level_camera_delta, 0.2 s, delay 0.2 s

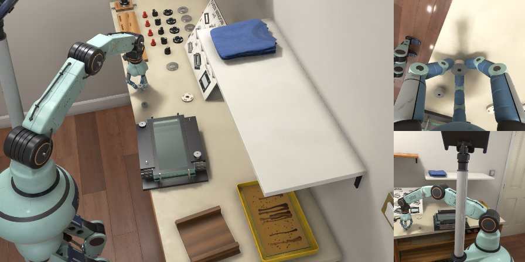R -306 1457 1652, 0 100 1, 98 0 22, 22, tips 0 -19 146, 17 10 146, -17 10 146. Base. Camera 1491, -2 73 68, 100 3 0

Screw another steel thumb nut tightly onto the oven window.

R501427488500492500485t500514494i483490491m518490489
